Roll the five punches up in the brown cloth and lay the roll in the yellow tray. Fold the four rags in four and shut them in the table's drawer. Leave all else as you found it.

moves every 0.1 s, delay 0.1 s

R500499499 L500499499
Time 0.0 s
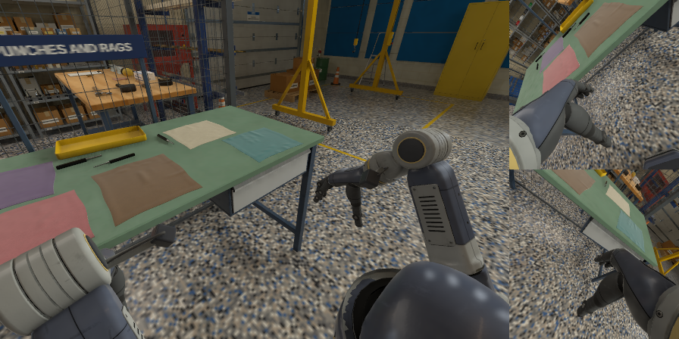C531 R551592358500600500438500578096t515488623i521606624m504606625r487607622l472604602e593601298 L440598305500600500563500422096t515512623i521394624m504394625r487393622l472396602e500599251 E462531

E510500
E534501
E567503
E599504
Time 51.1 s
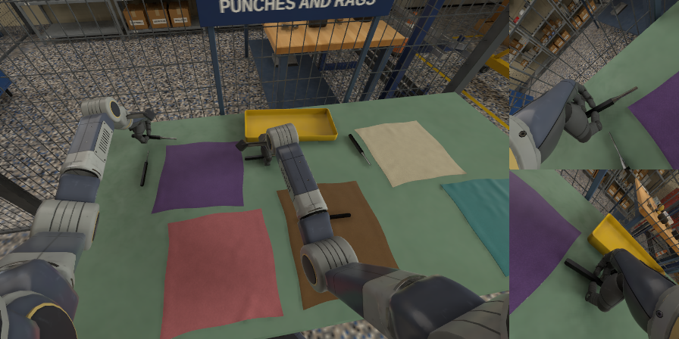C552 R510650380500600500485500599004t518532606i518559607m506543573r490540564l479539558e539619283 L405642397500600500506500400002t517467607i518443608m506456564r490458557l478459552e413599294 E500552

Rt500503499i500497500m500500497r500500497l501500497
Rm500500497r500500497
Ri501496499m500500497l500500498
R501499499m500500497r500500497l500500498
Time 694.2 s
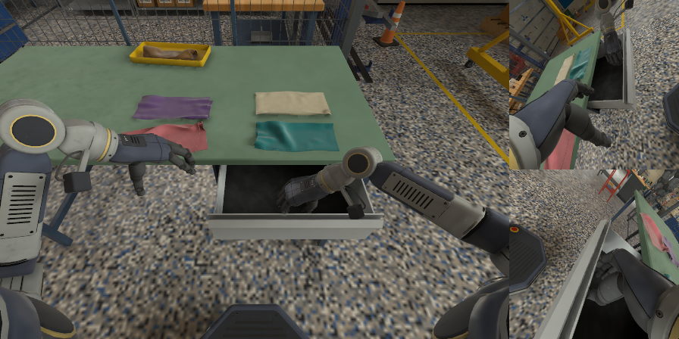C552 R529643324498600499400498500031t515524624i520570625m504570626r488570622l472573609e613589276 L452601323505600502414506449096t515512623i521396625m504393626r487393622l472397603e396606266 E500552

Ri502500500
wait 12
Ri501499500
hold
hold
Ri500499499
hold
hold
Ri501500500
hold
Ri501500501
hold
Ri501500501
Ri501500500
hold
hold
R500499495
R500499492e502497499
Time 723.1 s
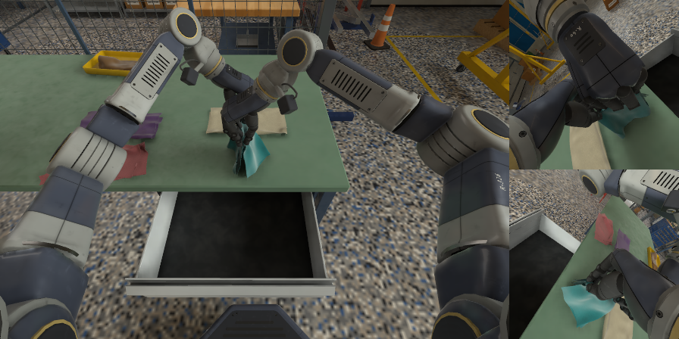C552 R492594348499600500400499499001t514534625i521548625m504550626r487547622l472549609e583561312 L493594370502600500400502500000t516463626i522449626m504451627r487453622l473451609e428573313 E500552

R506486486 L504486486
R506491482e511494495 L506490482e494500498
R507495481 L507495480e493503497
R507498480 L507499480
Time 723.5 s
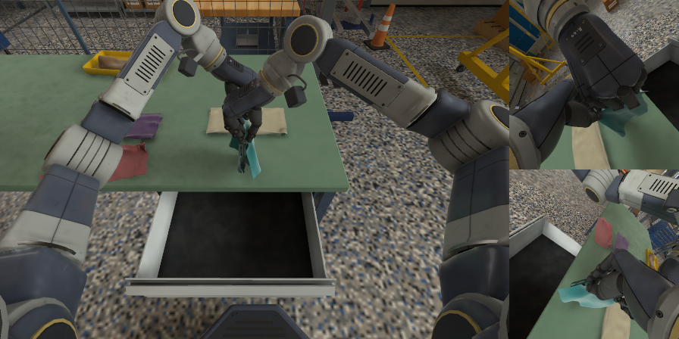C552 R495589342498600500400498499001t514534625i521548625m504550626r487547622l472549609e588558310 L495589363502600500400502500000t516463626i522449626m504451627r487453622l473451609e426573312 E500552

R507500480 L507500480
R507500481 L507500480
R507499482 L506499482
R506499483 L506499484
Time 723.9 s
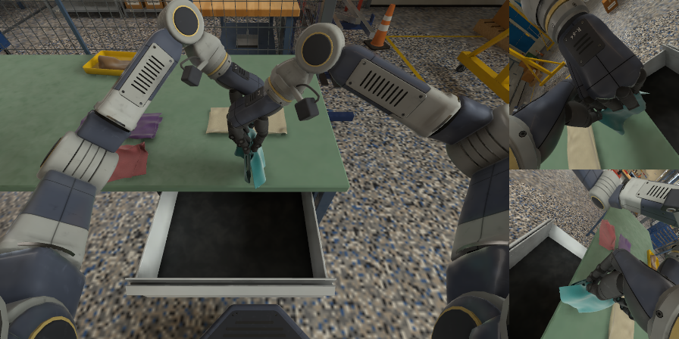C552 R497589334498600500400498499001t514534625i521548625m504550626r487547622l472549609e593559307 L498589356502600500400502500000t516463626i522449626m504451627r487453622l473451609e424576311 E500552

R505499486 L505500486
R503500489 L504500489
R502500493e503497498 L502500493
hold
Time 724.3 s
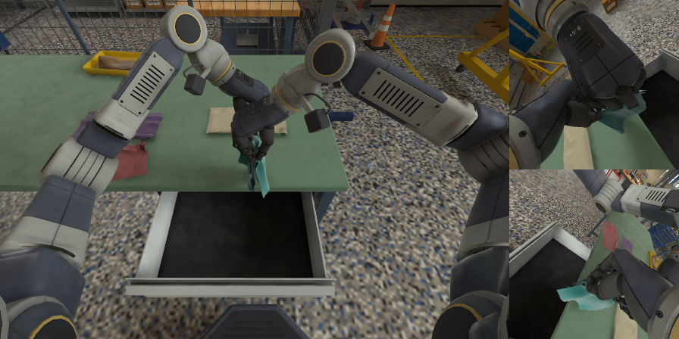C552 R499589329498600500400498499001t514534625i521548625m504550626r487547622l472549609e595559305 L500589351502600500400502500000t516463626i522449626m504451627r487453622l473451609e424578310 E500552

hold
hold
hold
hold
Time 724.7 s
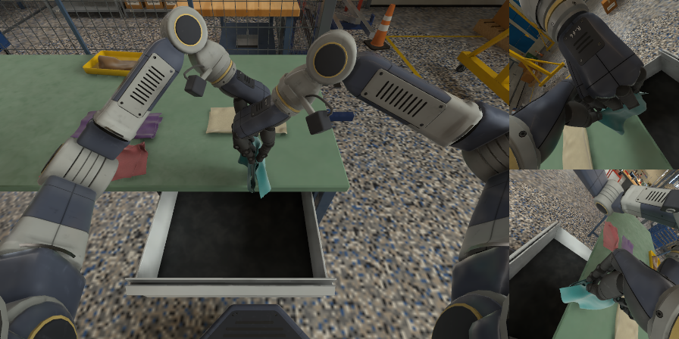C552 R500589329499600500400499499001t514534625i521548625m504550626r487547622l472549609e596559305 L500589350502600500400502500000t516463626i522449626m504451627r487453622l473451609e424578310 E500552

hold
hold
hold
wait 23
R503500494 L503499494
